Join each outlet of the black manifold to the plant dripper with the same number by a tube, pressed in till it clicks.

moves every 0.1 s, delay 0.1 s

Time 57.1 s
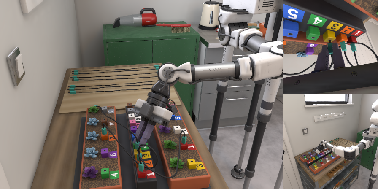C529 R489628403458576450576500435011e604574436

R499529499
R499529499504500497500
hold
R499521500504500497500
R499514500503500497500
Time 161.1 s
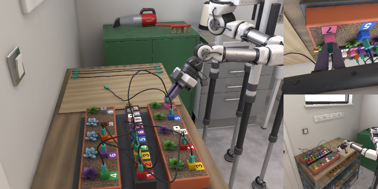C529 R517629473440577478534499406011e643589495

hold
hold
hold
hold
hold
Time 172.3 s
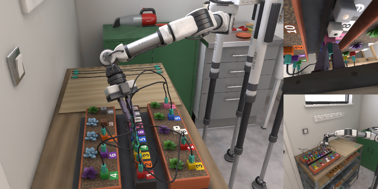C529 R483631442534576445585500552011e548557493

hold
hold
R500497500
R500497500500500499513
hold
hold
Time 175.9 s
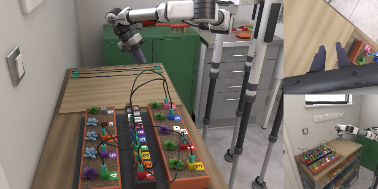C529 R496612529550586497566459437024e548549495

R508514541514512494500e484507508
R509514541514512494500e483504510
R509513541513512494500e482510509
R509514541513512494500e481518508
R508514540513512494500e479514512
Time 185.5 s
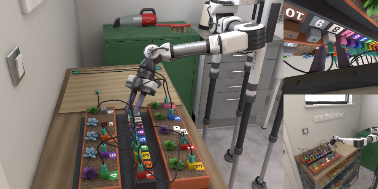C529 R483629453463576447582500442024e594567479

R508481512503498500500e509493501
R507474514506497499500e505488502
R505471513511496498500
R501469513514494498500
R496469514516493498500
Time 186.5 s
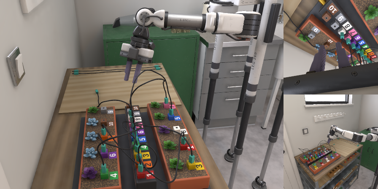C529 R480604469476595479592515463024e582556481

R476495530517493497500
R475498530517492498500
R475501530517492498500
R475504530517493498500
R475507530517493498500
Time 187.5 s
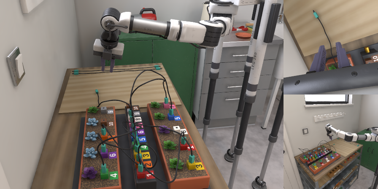C529 R456608499484594531598517498024e555568487

R481525523517493498500
R483526521517492498500
R484526520517492498500
R484527519517492498500
R484528519517493498500
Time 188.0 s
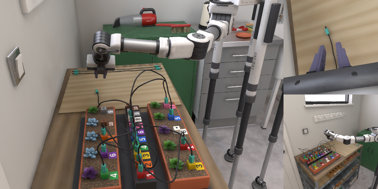C529 R447621511483581556598510516024e546581491

R486529518515493498500
R490529516512495499500
R493524512509496499500
R496517507
R498510504
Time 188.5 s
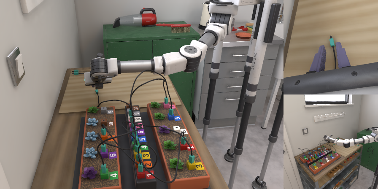C529 R440636520479565573596500528024e541596497

R499504502500500500500
hold
hold
R499505504
R498511509
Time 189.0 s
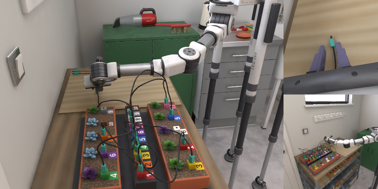C529 R440638521478564573596500528024e541597497

R497518514500499500500
R496521516
R497517513
R498511508
hold
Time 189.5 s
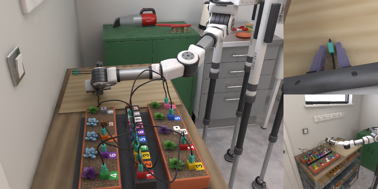C529 R438647528478564573596500529024e540602499

hold
R500500500500500500476
hold
hold
hold
hold
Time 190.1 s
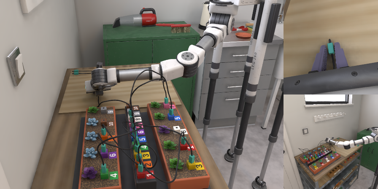C529 R438647528478564573596500529011e540602499

hold
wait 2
R501493499498501501500
R502485497495503502500
R507473492491505503500
R512465487488507503500
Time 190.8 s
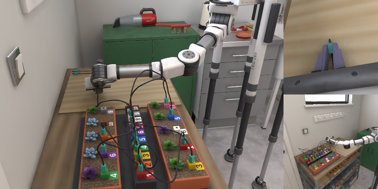C529 R439641527479569569597504525011e542598497

R518461480486508504500
R523461475485509504500
R526462472484510504500
R527463471484510504500
R528466470484509504500
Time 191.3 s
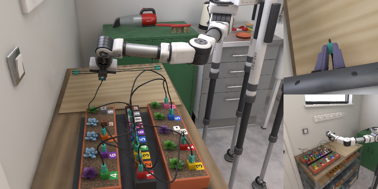C529 R451621513482584551598517506011e551582488

R530468468484509504500
R532472466485510504500
R533475464485509504500
R534480462484509504500
R535483461484509505500
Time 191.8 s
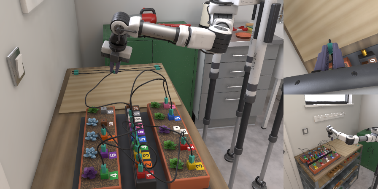C529 R467607495481594528596524484011e568569482

R536486460484509504500
R537489460484509504500
R537493460484510504500
R537496459485509504500
R537497458485509504500
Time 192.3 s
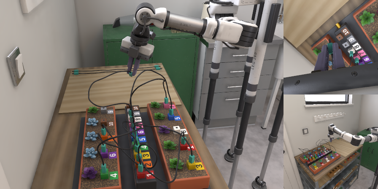C529 R486602473475597504589524461011e589565479

R537498458484509504500
R537500459484509504500
R537502459484509504500
R537503459484509505500
R536506460484509505500
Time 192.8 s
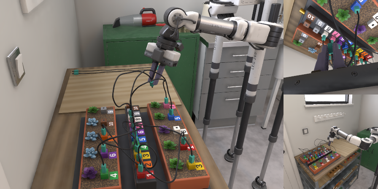C529 R504602454467593484580518443011e608566481

R535510462484509504500
R533517464484509504500
R527526469485509504500
R521534476486508504500
R513537484488506504500
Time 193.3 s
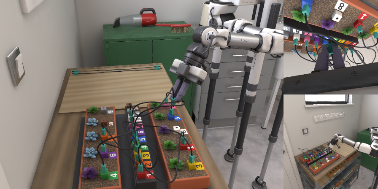C529 R521613434454581464567505426011e632579488

R507535491491505503500
R503525496495503501500
R501515498
hold
R500502500
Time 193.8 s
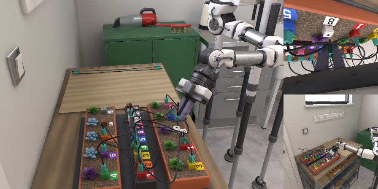C529 R522624432450576459563500422011e635587491

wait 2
R499503500
R499506500
R499508500
R500510500
R500514500
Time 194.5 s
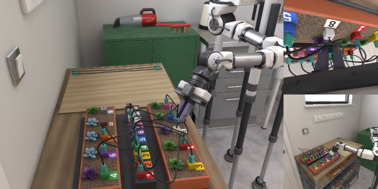C529 R522627432450576459563500422011e635589491

R500518500501500499500
R500524500503500497500
R500529500e494511499
R500530500504500496500
R500525500
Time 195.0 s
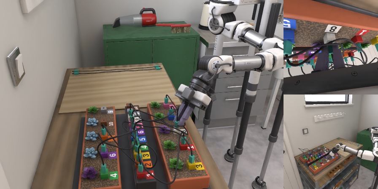C529 R522630432448575458563500422011e635592491

R500520500
R500514500503500496500
R500506500502500497500
R500499501501500498500
R500497501
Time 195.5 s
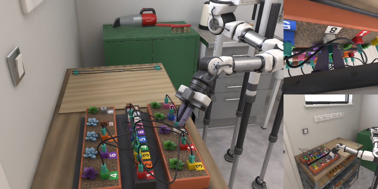C529 R522630432449575459563500422011e636591491

hold
hold
R500497501500500500513
hold
hold
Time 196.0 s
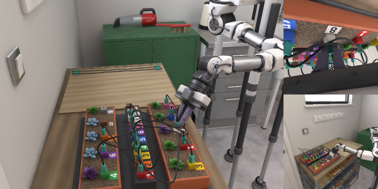C529 R522630432450576460563500422011e635590491

hold
R501501500
hold
R502499501
R505494503
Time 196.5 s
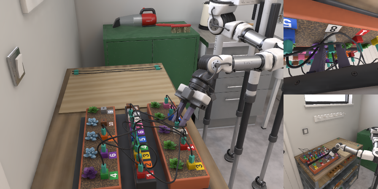C529 R522629432450576460563500422024e635590491

R508486507500500499500
R511476511501501497500
R511466514503502494500e505475500
R508458518504503491500
R503458525505503489500
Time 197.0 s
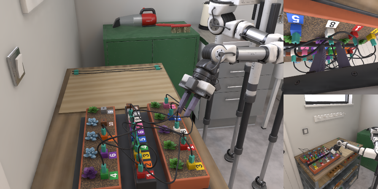C529 R527617437454580462562499421024e638579491

R498463534506504487500
R494472543506504487500
R491482551506504487500
R491491555506504486500
R491497557506504486500
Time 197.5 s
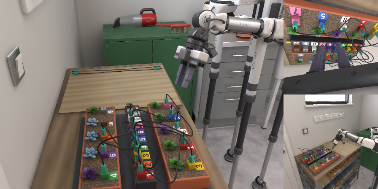C529 R526602458471592473555492417024e630560488

R490500557507504486500
R490502557507504487500
R490504557506504487500
R491506557506504486500
R491508557507504486500
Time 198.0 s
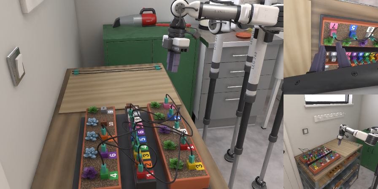C529 R521602488494599484546489412024e612550485

R491510556507504487500
R491511556506504487500
R491512556506504486500
R491513556506504486500
R491513555506504487500
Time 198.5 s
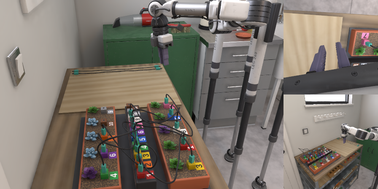C529 R518607515516599493537488408024e592547483

R491514554507504487500
R492515554507504487500
R492515554506504487500
R491515555506504487500e443513518
R491516554507504487500e445516521
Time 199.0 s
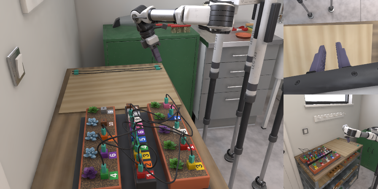C529 R514615544539592501527489404024e562551487

R491517553507504487500
R492517553506504487500
R492517553506504487500
R493518553506504487500
R494520551506504487500e460529535
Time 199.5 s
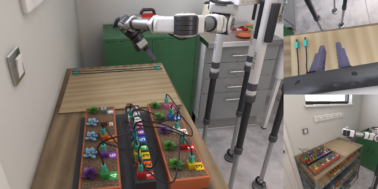C529 R510623572561579506518494402024e534563501

R496523545505503489500e466528535
R499525536505502491500e476527527
R502523524504502494500
R503517512
R502511504
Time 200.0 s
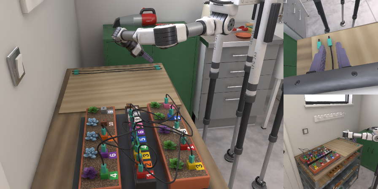C529 R509635593576565508511500401024e518577517

R501504501500500500500
R500501500
hold
hold
R505505500
R511510501
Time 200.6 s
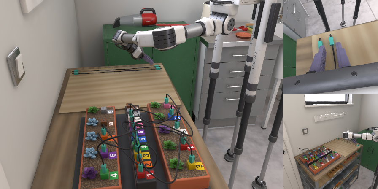C529 R510638594576564508511500401024e518580518

R517517501
R519520502
R515517502
R509511501
R504505500
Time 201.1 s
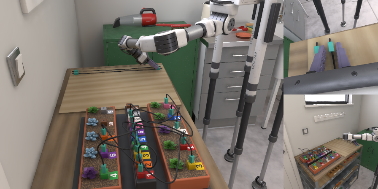C529 R517646595576564508511500401024e519584516

hold
R500500500
R500500500500500500476
hold
hold
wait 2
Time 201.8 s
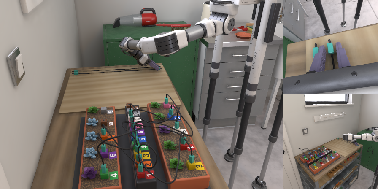C529 R518647595576564508511500401018e520584515

hold
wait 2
R499493498499499502500
R498485494497498505500
R495476483495496509500e510470484
R492472471493495511500e519460477
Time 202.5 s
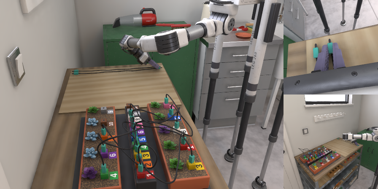C529 R518643593573568508513498401011e522578512

R489471460492494513500
R487474452492494514500
R486477448491493515500
R486479447491493515500
R487479447491494514500
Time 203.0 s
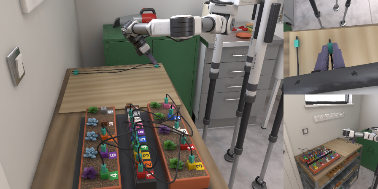C529 R511630573554584505525490404011e535562500

R486479446491494514500
R486480446491494515500e540472486
R486480445491494515500
R486480445491494515500
R486481445491493515500e536499487
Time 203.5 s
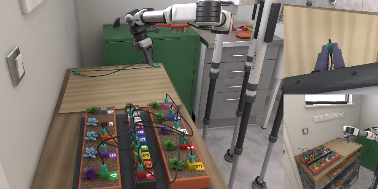C529 R504620544529596496540484410011e556547491

R485481445491493515500e535504487
R485481445491493514500
R486480444491494514500
R486481444491494515500
R486483444491494515500e527510492
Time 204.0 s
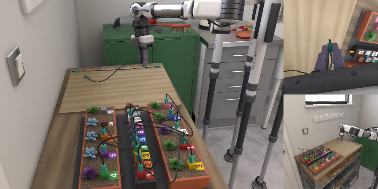C529 R495608512502598482556484419011e578544486

R486484444491493515500e523517491
R486488443491493515500
R485492442491493515500
R486501444491494515500
R487512446491494515500
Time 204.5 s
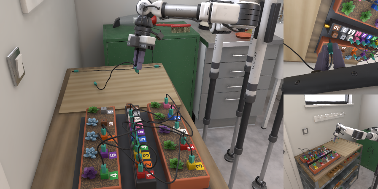C529 R487602482479592466569489429011e588551482

R488526453491494515500
R490536463491494515500
R493541476492495513500
R496539487494496509500e506531495
R498529495497498505500e502523497
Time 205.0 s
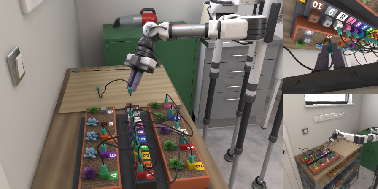C529 R482617463462578450578498437011e594564479

R499518499
R500508501
hold
hold
hold
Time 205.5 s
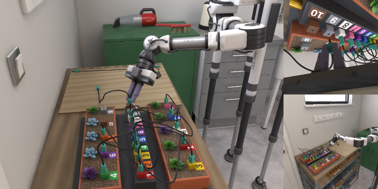C529 R481624462460576449579499438011e594567479

R500503500
R500506500
R500509500
R500510500
R500513500
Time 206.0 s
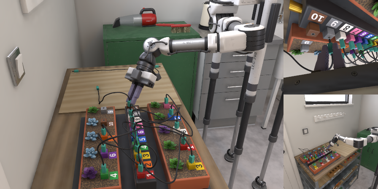C529 R481627462461576449579499438011e593569479

R500517500501500499500
R499523500502500499500
R499528500503500498500
R499529500504500497500
R499528499
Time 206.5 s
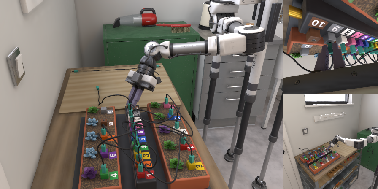C529 R481630462459575448579500438011e593571479

R500521500
R499515500504500497500
R499507500503500498500
R499500500501500499500
R500498500
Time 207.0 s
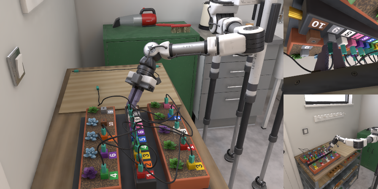C529 R481630462460576448579500439011e593570479

hold
hold
R499498500500500500513
hold
hold
hold
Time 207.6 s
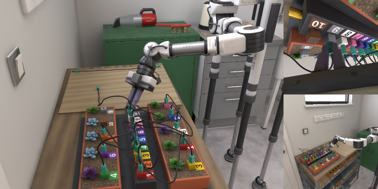C529 R481630462460576449579500439011e593570479

hold
R501500501
R502498502
R504495504
R506489508501499499500
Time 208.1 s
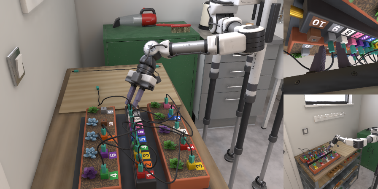C529 R481629463460576449579500438024e593570479

R509481512503498499500
R508474514507497499500e507490501
R506471512511496498500e503489501
R501470512514494497500
R496470513516493497500
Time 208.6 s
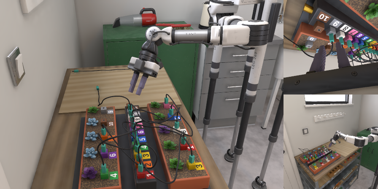C529 R485615469466584458583506444024e595563480

R491472517517493497500
R487474520517492496500
R483479523517492496500
R480485526517493497500
R478492527517493497500
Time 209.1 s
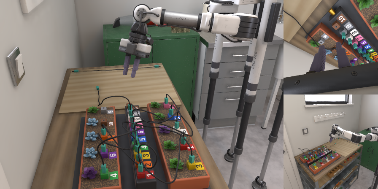C529 R479603478476595479590514458024e585558481

R476497529517492497500
R475502529517492497500
R476506529517493497500
R477510528517493497500
R478514527517492497500
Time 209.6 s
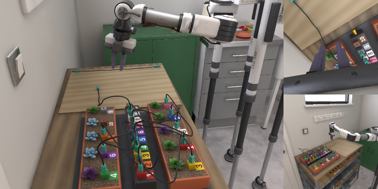C529 R466604495483598510596518477024e565563484

R478517526517492497500
R478518526517493497500
R479519525517493497500
R480520525517492497500
R480521524517492497500
